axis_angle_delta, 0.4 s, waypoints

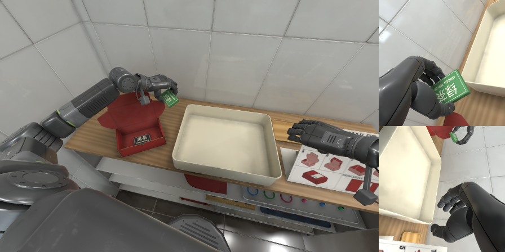R 460 -208 1037, 61 1 -79, 11 99 9, 35, tips 15 22 125, 21 72 125, 4 72 125, -12 72 122, -28 74 109. L 526 320 1013, 35 -5 -93, -76 56 -32, 50, tips 15 -13 125, 21 -79 125, 4 -79 126, -13 -79 122, -28 -76 109. Base. Head 22 50. Camera 64 30 1449, 59 24 -77, 38 -93 0

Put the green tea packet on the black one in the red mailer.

right position: -0.1 -0.1 0.0; rotation: 0.86 -0.40 -0.31 0.1; gripper: 3.4; thumb: 0.0 0.0 0.0; index: 0.0 -0.1 0.1; ring: 0.0 0.1 0.0; little: 0.0 0.0 0.0
left position: -9.5 2.1 -3.1; rotation: 0.32 0.84 -0.45 12.2; gripper: 3.6; thumb: 0.0 -1.3 -0.2; index: 0.0 0.6 -0.1; middle: 0.0 0.4 -0.1; ring: 0.0 0.1 0.0; little: 0.0 0.0 0.0
base: 0.0 0.0 0.0
head: 0.1 0.0
